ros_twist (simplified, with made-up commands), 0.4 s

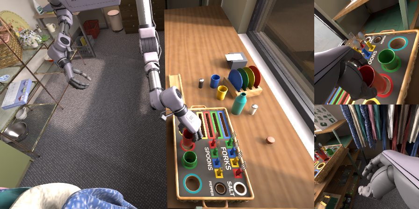R 177 -156 273, 9 72 -69, 96 -25 -14, 26, tips 15 26 125, 22 67 125, 5 67 125, -13 68 122, -33 68 109. L 560 319 162, 0 -1 -100, -73 -69 1, 51, tips 15 -12 124, 23 -77 126, 5 -79 125, -12 -43 56, -28 -40 51. Base. Camera 916 177 851, -64 3 -77, 16 98 -9

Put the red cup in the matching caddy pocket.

right_twist: {linear: {x: 0.000, y: 0.000, z: 0.000}, angular: {x: 0.00, y: 0.00, z: 0.00}}
right_gripper: {position: 0.026}
right_thumb: {thumb_x: 0.000, thumb_y: 0.000, thumb_z: 0.000}
right_index: {index_x: 0.000, index_y: 0.000, index_z: 0.000}
right_middle: {middle_x: 0.000, middle_y: 0.000, middle_z: 0.000}
right_ring: {ring_x: 0.000, ring_y: 0.000, ring_z: 0.000}
right_little: {little_x: 0.000, little_y: 0.000, little_z: 0.000}
left_twist: {linear: {x: 0.001, y: -0.004, z: -0.003}, angular: {x: 0.00, y: 0.00, z: 0.00}}
left_gripper: {position: 0.036}
left_thumb: {thumb_x: 0.004, thumb_y: 0.000, thumb_z: 0.000}
left_index: {index_x: 0.000, index_y: 0.000, index_z: 0.000}
left_middle: {middle_x: 0.000, middle_y: 0.000, middle_z: 0.000}
left_ring: {ring_x: 0.000, ring_y: 0.000, ring_z: 0.000}
left_little: {little_x: 0.000, little_y: 0.000, little_z: 0.000}
cmd_vel: {linear: {x: 0.000, y: 0.000}, angular: {z: 0.000}}
